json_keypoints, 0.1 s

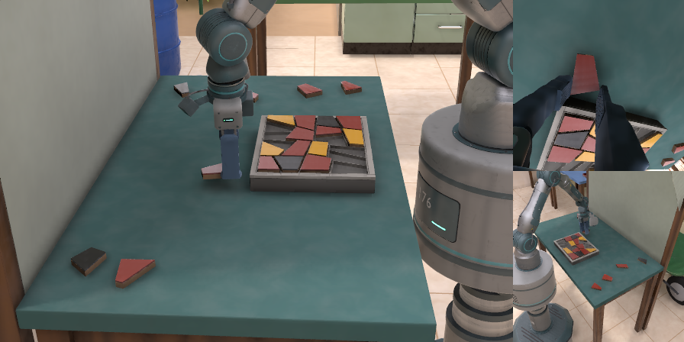R 537 -117 44, -6 -19 -98, -27 -94 20, 43. Base. Camera 870 1006 604, -29 -85 -45, -94 33 -2
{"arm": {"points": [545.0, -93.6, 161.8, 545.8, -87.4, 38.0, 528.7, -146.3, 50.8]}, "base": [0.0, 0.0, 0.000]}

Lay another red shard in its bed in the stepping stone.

{"arm": {"points": [524.0, -95.7, 186.6, 524.3, -91.5, 63.1, 506.7, -146.0, 75.1]}, "base": [0.2, 0.0, 0.000]}
